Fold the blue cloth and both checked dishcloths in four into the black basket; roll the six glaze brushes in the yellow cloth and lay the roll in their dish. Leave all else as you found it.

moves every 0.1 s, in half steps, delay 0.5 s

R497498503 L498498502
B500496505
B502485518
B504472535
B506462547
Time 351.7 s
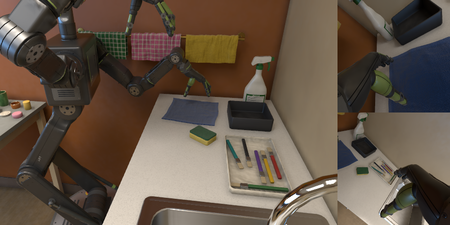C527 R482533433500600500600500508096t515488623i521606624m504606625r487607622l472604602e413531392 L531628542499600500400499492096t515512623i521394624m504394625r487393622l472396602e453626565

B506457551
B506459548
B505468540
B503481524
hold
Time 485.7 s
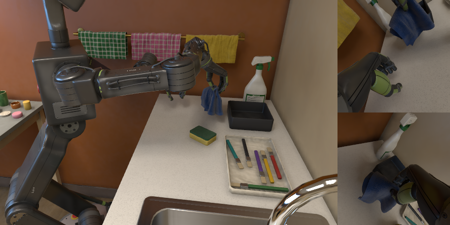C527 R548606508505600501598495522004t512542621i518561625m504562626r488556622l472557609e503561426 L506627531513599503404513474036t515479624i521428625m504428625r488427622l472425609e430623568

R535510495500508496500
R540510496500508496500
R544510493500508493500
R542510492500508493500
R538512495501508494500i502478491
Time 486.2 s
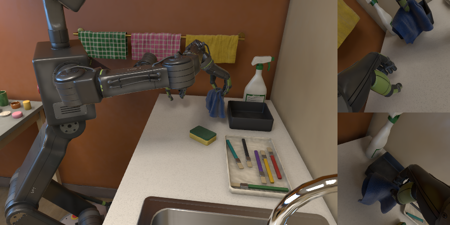C527 R553609508508600500600492504004t511542621i518561625m504562626r487556622l472557609e503561431 L506627531513599503404513474036t515479624i521428625m504428625r488427622l472425609e430623568

R535514495501506494500e499508518
R534516494500504493500l500499500
R531518495500502493500
R528522496500500493500r500498500
R528522496501500491500
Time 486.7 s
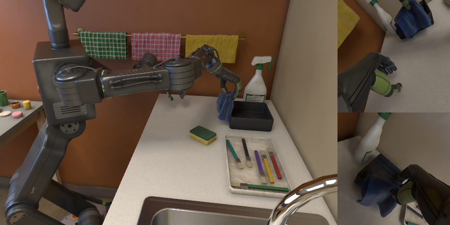C527 R565612506513599499599487497004t511543621i518561625m504562626r487556622l472557609e503565435 L506627531513599503404513474036t515479624i521428625m504428625r488427622l472425609e430623568

R529522494499500490500
R529522494498500492500
R530520497500500493500
R531518495501500491500
R534514494501500491500
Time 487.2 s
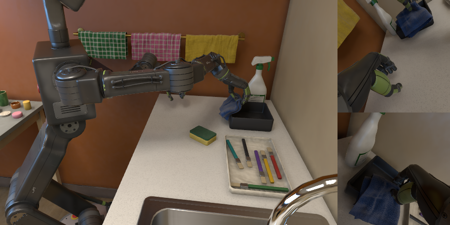C527 R575618505519598499598481495004t511543621i518561625m504563626r487556622l472556609e503568439 L506627531513599503404513474036t515479624i521428625m504428625r488427622l472425609e430623568

R534514494500500493500
R532514493500500493500
R528518496500500493500
R524522495501500494500
R518528497501500494500
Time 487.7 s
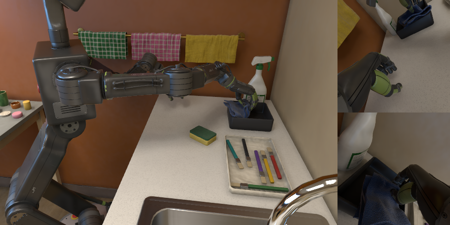C527 R585624504526597498596474495004t511543621i518561625m504563626r487556622l472556609e503573442 L506627531513599503404513474036t515479624i521428625m504428625r488427622l472425609e430623568

R512532495
R504520498
hold
R497496498
hold
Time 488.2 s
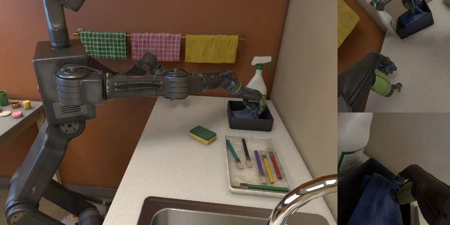C527 R594629503531595499595469495004t511543621i518561625m504563626r487556622l472556609e501579449 L506627531513599503404513474036t515479624i521428625m504428625r488427622l472425609e430623568

hold
R498500503500502500500
R499502506501504503500
R497502510500504504500
R495502509
R494500503499502502500
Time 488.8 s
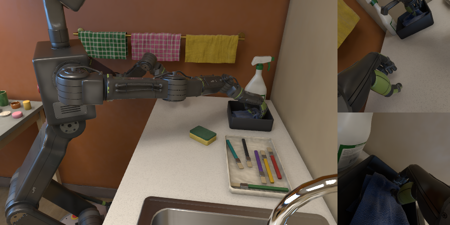C527 R595633503532595499595468495004t511543621i518561625m504563626r487556622l472556609e500582452 L506627531513599503404513474036t515479624i521428625m504428625r488427622l472425609e430623568

Re486502520
R492498498
R494498494
hold
hold
